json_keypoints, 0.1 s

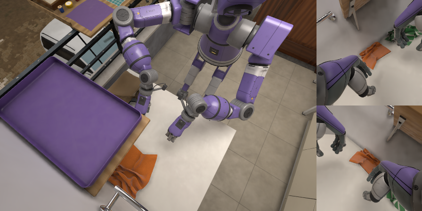R 546 -131 917, 5 4 -100, 98 16 6, 31, tips 16 25 124, 21 71 125, 4 72 125, -13 73 122. L 547 44 917, 5 -3 -100, -99 15 -5, 33, tips 15 -24 124, 21 -71 125, 4 -72 125, -12 -73 122. Base. Camera 761 106 1739, -33 -23 -92, -55 83 -1
{"right": {"points": [539.9, -136.0, 1036.6, 520.4, -134.8, 915.4, 571.2, -126.4, 918.3], "thumb": [15.7, 25.2, 123.7], "index": [20.9, 71.3, 125.2], "middle": [4.2, 72.1, 125.3], "ring": [-12.7, 73.0, 121.7]}, "left": {"points": [540.6, 46.8, 1036.8, 520.6, 47.5, 915.6, 572.6, 39.8, 918.4], "thumb": [15.2, -24.1, 123.8], "index": [20.9, -71.4, 124.8], "middle": [3.9, -72.3, 124.6], "ring": [-12.2, -73.4, 121.8]}, "base": [0.0, 0.0, 0.000]}

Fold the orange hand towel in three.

{"right": {"points": [573.1, -136.0, 1027.6, 552.6, -134.1, 906.3, 605.4, -125.6, 909.4], "thumb": [14.7, 21.2, 124.7], "index": [20.9, 72.3, 125.2], "middle": [4.1, 72.2, 125.0], "ring": [-12.7, 72.9, 121.8]}, "left": {"points": [572.9, 40.0, 1026.8, 552.0, 38.8, 905.3, 607.7, 33.0, 908.8], "thumb": [14.6, -21.1, 123.9], "index": [21.0, -72.2, 126.1], "middle": [3.9, -71.9, 125.1], "ring": [-12.2, -73.3, 121.8]}}
